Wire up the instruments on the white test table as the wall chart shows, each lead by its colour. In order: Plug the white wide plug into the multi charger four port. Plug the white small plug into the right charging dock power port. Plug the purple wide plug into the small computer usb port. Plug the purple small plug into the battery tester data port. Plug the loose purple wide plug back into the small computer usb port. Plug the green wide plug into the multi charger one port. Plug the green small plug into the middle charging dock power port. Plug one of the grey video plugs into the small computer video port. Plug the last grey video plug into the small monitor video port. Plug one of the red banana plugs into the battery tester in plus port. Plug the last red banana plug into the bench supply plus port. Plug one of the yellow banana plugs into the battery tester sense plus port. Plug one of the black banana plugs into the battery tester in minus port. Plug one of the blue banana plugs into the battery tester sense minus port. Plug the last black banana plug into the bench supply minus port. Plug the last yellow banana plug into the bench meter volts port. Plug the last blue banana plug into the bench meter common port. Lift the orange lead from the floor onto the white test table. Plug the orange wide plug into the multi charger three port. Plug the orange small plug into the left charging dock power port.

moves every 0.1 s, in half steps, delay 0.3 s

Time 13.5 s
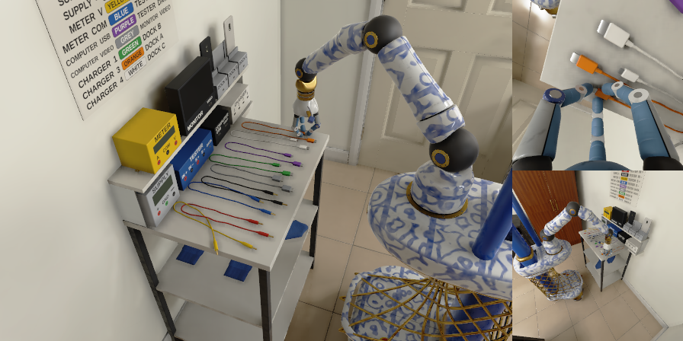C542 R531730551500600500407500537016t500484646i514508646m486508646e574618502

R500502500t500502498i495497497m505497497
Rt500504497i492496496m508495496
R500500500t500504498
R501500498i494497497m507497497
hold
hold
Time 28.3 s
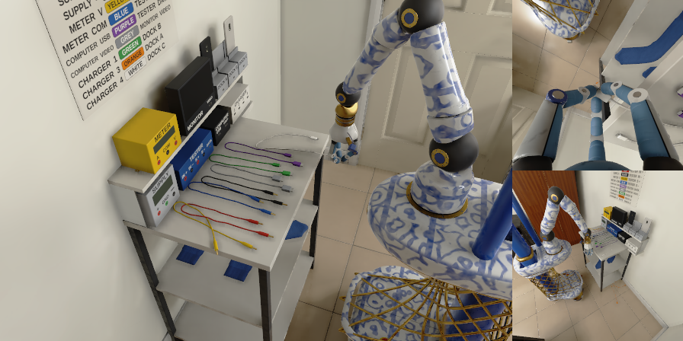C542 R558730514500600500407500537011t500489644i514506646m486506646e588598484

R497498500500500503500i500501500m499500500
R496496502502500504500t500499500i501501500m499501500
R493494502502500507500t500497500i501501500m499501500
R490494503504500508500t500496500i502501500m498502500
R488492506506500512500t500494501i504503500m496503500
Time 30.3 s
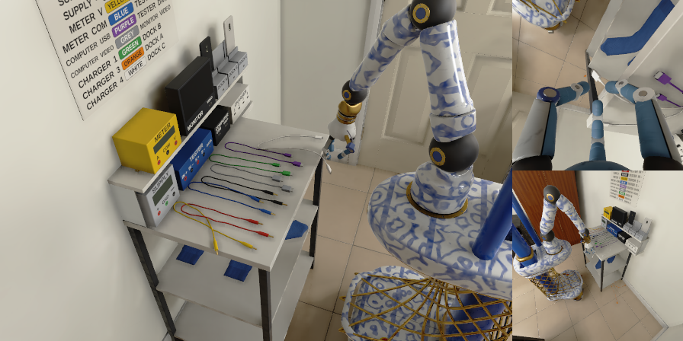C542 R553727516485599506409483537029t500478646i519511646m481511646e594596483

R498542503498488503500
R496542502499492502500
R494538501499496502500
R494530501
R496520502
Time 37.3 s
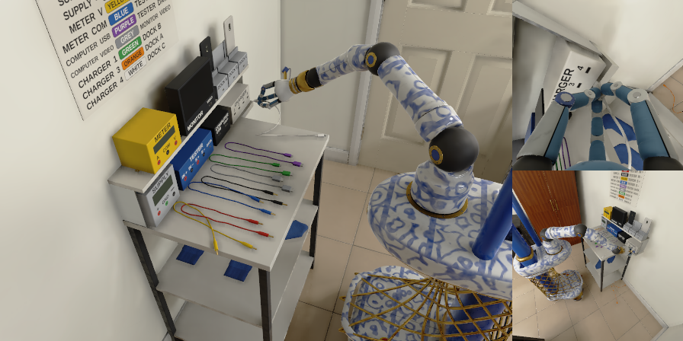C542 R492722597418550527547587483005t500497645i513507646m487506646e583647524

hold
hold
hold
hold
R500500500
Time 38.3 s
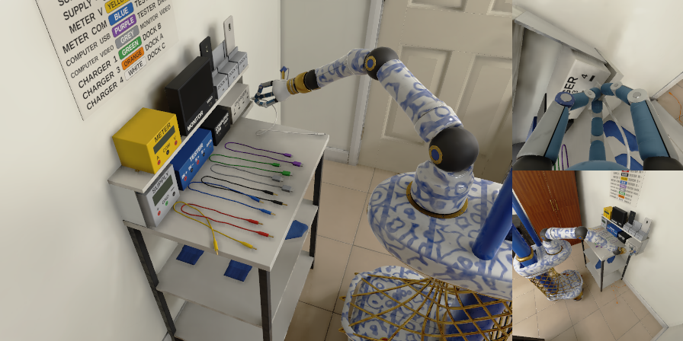C542 R489721599415544530542590486005t500497644i513507646m487506645e584651525

hold
hold
R494498501
R488498503497502500500
R485498503
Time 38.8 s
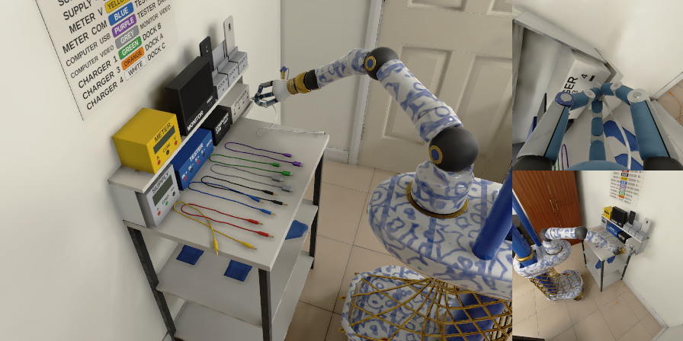C542 R489721599415544530542590486005t500497645i513506646m487506645e584651525

R485498506499502502500
R488498506t500506497i477492486m523493487
R489498504500502500500
R489500504
R488500506
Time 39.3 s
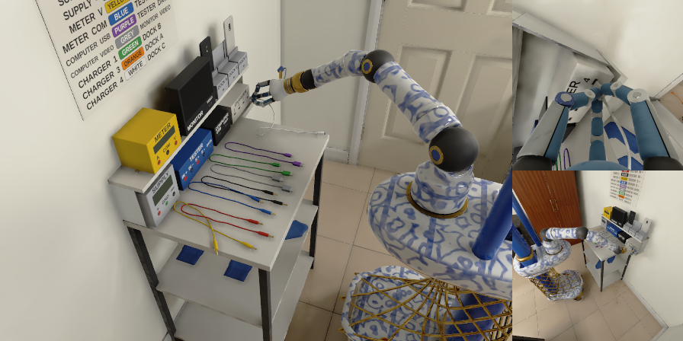C542 R486721600415544530541590484005t500497645i513506646m487506645e581653525

hold
hold
hold
R488500503t500507496i474491484m525491484
R483500505t500509495i473490482m527490482
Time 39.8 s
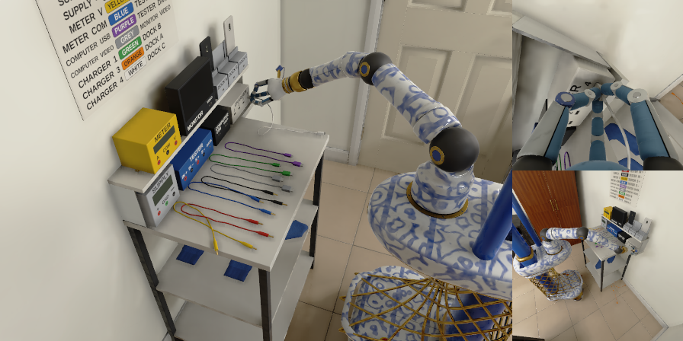C542 R485721601416544530541590484005t500497644i513507646m487507645e580654524

R481500505502500501500i472489481
R479502504
R482502503t500507496
hold
R488502503t500506497i473490482
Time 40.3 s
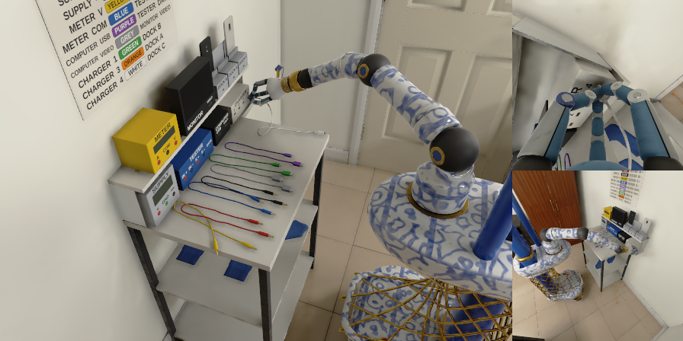C542 R483721602416544531541590484004t500499644i513507645m488507645e579655524

hold
hold
hold
hold
hold
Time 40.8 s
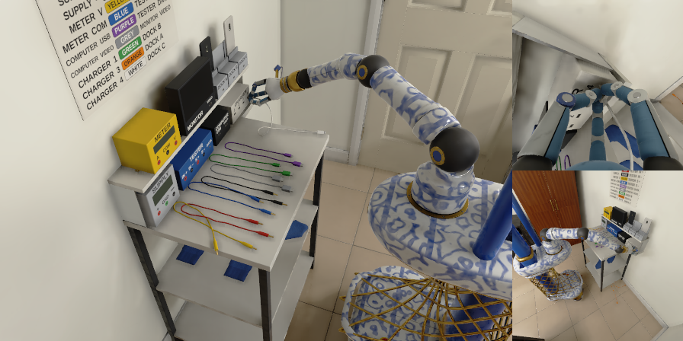C542 R483721602416544531541590484004t500500643i513507645m487508645e578656524

Rt500504497i472490481
Rt500504498i477490485m523490485
R492502501t500502499i489496495m511496495
R494500501t500500501i500500501m500500501
R497500500t500499500i501500500m500501500
R500500500t500498500i501501500m499501500
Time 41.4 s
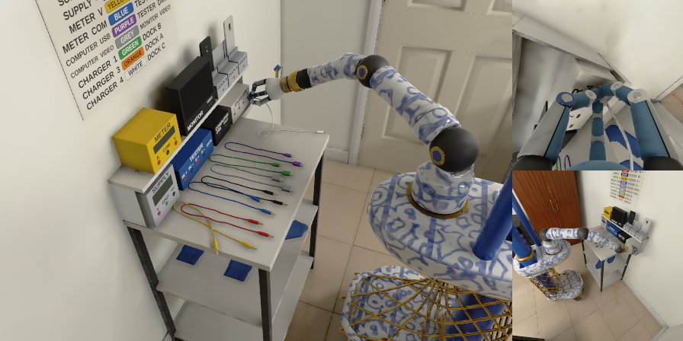C542 R483721602416544531541590484004t500499643i513507645m487507645e578656524

R504500498t500497500i501501499m499501499
R507498498t500494500i503502499m497502499
R511496496t500485502i506505500m493504500
R516494492t500486503
R523490490t500489502i503502501m497502501
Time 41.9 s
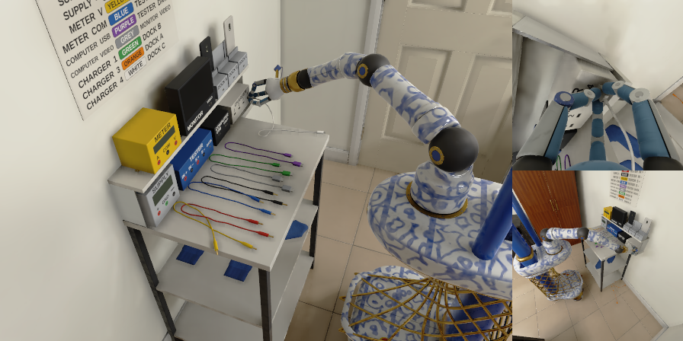C542 R483721602415544531541590485010t500497644i516508646m484509646e579656524

R530486488t500495501i499499501m501500501
R540476486507490495500i497498501m503499501
R548468482516478490500m503498500
R556464478531466484500
R562462473541456477500
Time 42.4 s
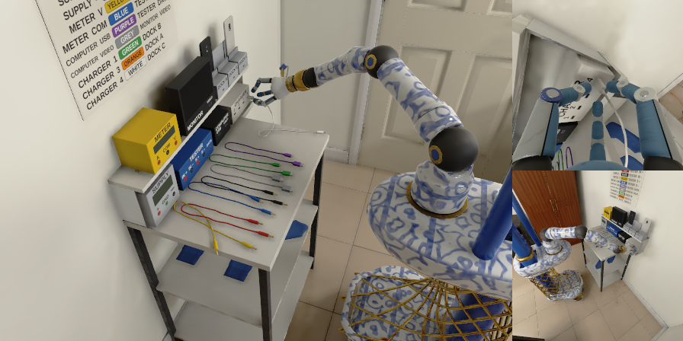C542 R489718599415543531541590485028t500480646i520512647m479512646e584650525

R559468471548450472500
R548478472549450470500
R541488474551450469500
R540490473549450467500
R538492472546448468500
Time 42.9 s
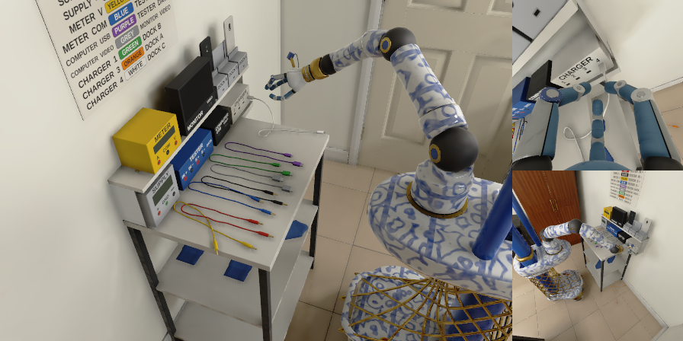C542 R503710593416551518554578531025t500480646i518510647m482510646e592636523

R537494473546446468500
R535496472546444468500
R535496472543442468500
R536494470541442468500
R536496470538440469500
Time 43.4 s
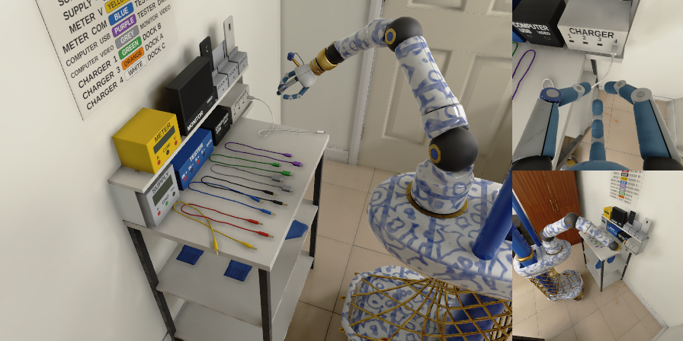C542 R513708586425565509547543577025t500480646i518510647m482510646e593626518

R536496467536440467500
R536498467535438469500
R538496469532436469500
R538498469531434468500
R536498470528434468500
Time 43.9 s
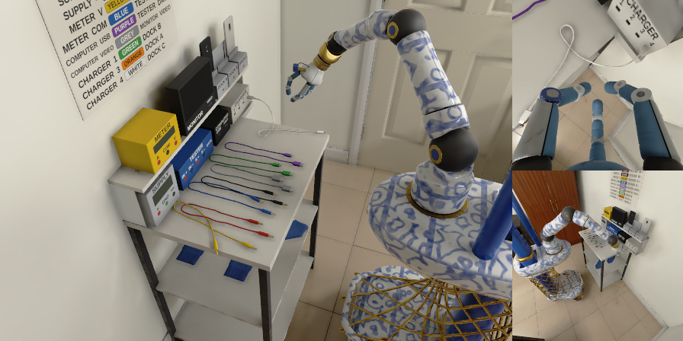C542 R523708577444583502499497600025t500480646i518510647m482510646e592619512

R538498469525434469500
R539496467521432468500
R539496467518432468500
R536498467516432467500
R538496469513432467500
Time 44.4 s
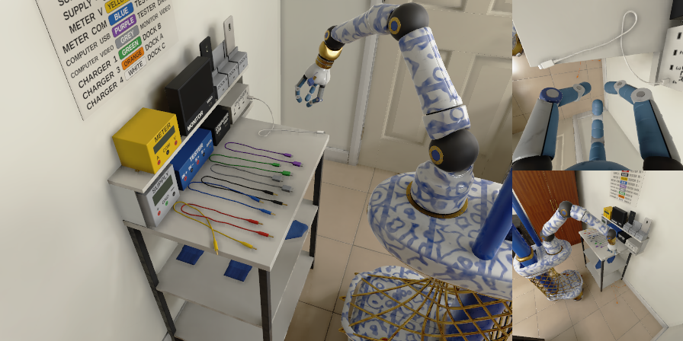C542 R534708569467594499441480578025t500480646i518510647m482510646e590613506

R534496471508440471500
R527496478504450475500
R520498485502464481500
R512500492502478488500
R507500495502490494500
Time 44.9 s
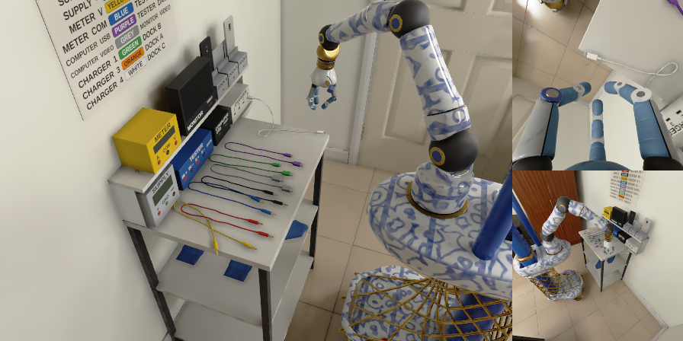C542 R544707561493600499405493531025t500480646i518510647m482510646e588608500

hold
hold
hold
R500514490
R502530478498498499500
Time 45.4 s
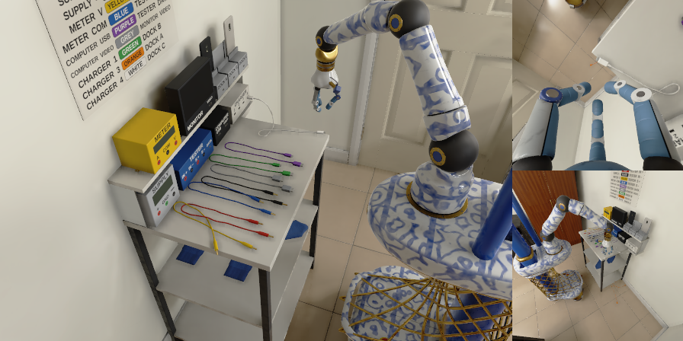C542 R547707559500600501401500517025t500480646i518510647m482510646e587607498

R503544474
R504554473500496500500
R505560478500496500500
R504562483
R502554488
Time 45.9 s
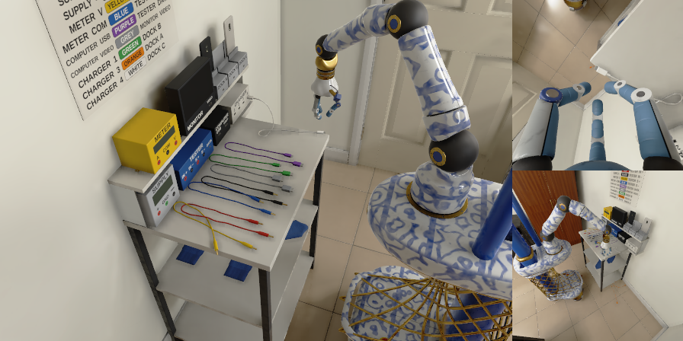C542 R547715555500600500401501516025t500480646i518510647m482510646e586608499

R501542493
R500528497
R500516500
R500508500
hold
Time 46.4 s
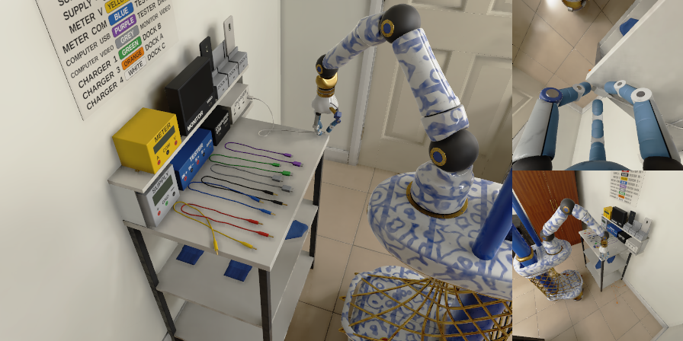C542 R548728551501600500401501514025t500480646i518510647m482510646e584612502

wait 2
Rt500504500i496498500m504498500
hold
R502500501t500504500i496497500m504498500
Rt500504500i496497500m504498500
Rt500504500i496498500m504498500
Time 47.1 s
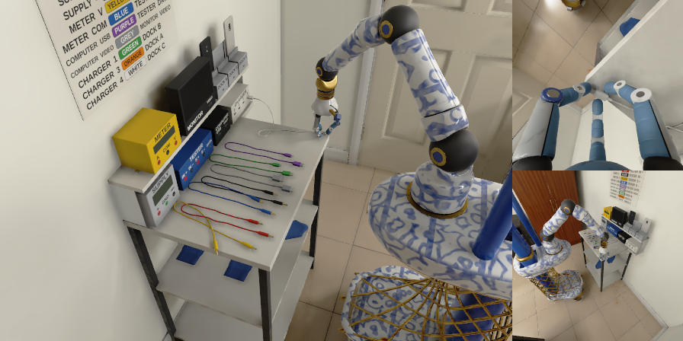C542 R548730551500600500401500514023t500481646i517510647m483510646e583613503

Rt500504500i496498500m504498500
Rt500501499i497499498m502498498
Rt500503498i493496496m507496496
Rt500504498
hold
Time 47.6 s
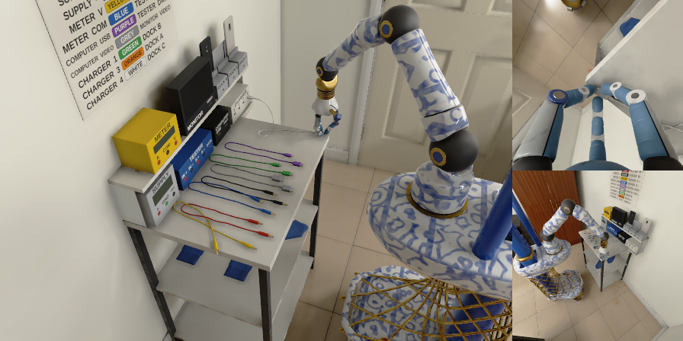C542 R548730551500600500401500514012t500487647i512507647m487508647e583613502

Rt500502499
hold
hold
R501494496
R505486491
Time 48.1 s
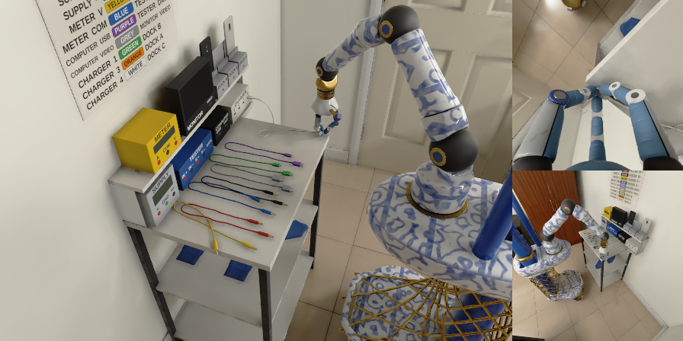C542 R548730551500600500401500514008t500490645i512505646m488506646e583613502

R511484473500504500500
R519484457500510500500t500501500i495499498
R523490442500514500500
R515496458500510500500
hold
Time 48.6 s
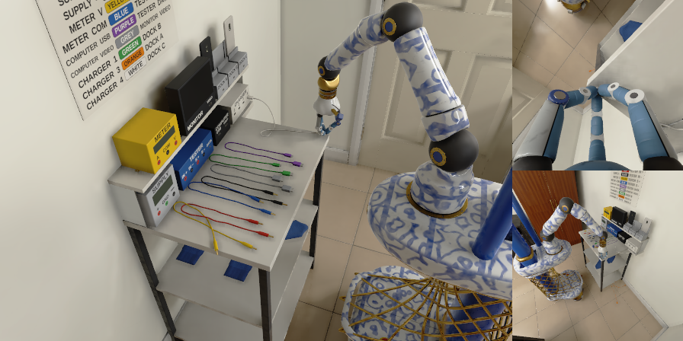C542 R550727548500600500401500516005t500491644i510504645m489505645e584610500

R501500498
R502500501
R500500500
R507500485500504500500
R524504445500516500500
R539508419500524500500
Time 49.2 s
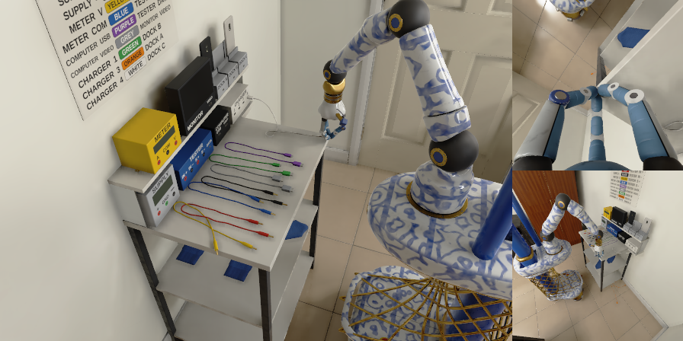C542 R552727541500600500402500522004t500492644i510504645m489505645e586605495

R540512427500522500500
R533514452500514500500
R524512473
R516508487m505499498
R508504496
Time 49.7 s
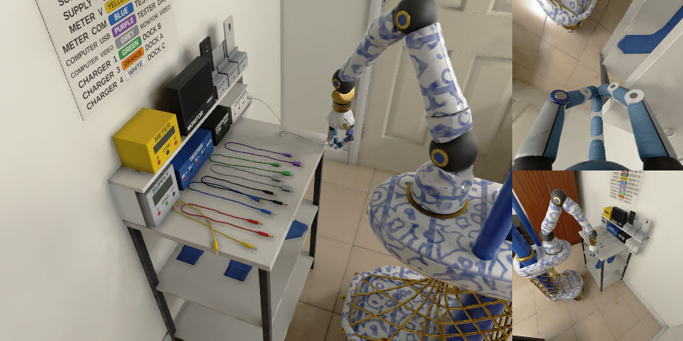C542 R559728528500600501406500535004t500492644i510504645m489504645e588600488

hold
hold
hold
hold
hold
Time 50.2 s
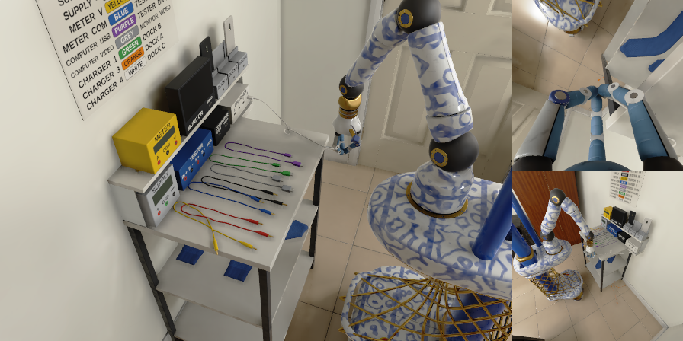C542 R563730524500600501407500537004t500492644i510504645m489504645e589600488

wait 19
R500498500499500502500
Rt500498500i497500498m503500498
R497498500500502503500t500493501i502503500m498503500
R496498502502502504500t500489502i507506501m494505501
R495496503504500508500t500491502i508506502m493505502
R492494504504500511500
R486490504506500515500
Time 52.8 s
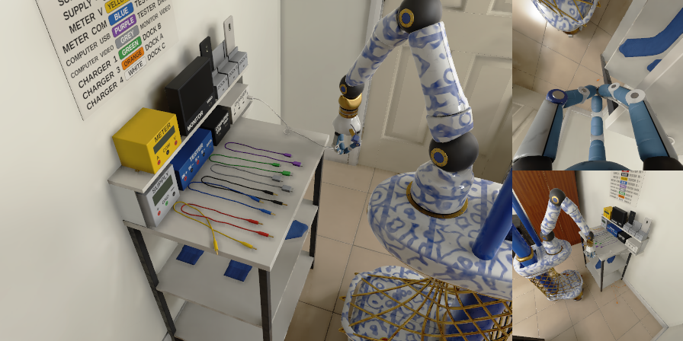C542 R562730524499600500407499537007t500489645i510505645m489505645e589599488

R485490506508500516500t500499500i501500500m499501500
R485490506506500518500
R485490506506500518500
hold
R497498500
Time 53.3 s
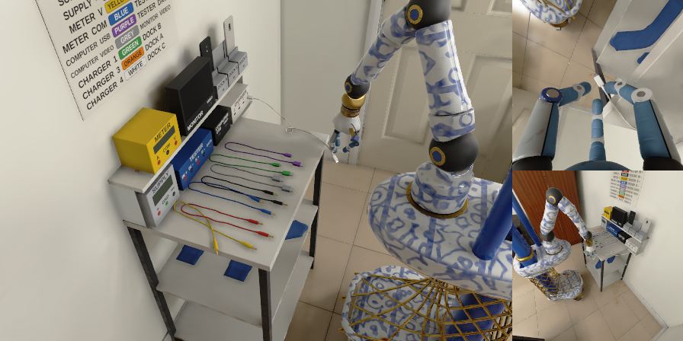C542 R559728526489599505408488537024t500480647i518510647m482510647e593598487

hold
hold
hold
hold
hold
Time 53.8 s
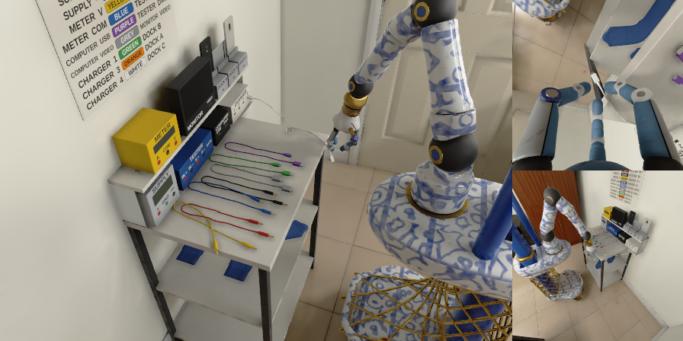C542 R557727526481598507409480537024t500480646i518510646m482510646e597597488

R503502502498496503500
R507504508493490509500
R512508514486484517500
R516512518480476525500
R520514523478472531500
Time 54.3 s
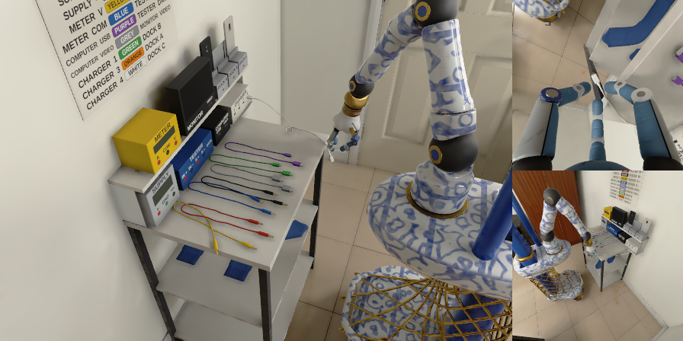C542 R557727526480598507409479536024t500480646i518510646m482510646e598597489

R520514526475470534500
R517512524478472531500
R513510518482476526500
R510508510488484518500
R507506508493490512500
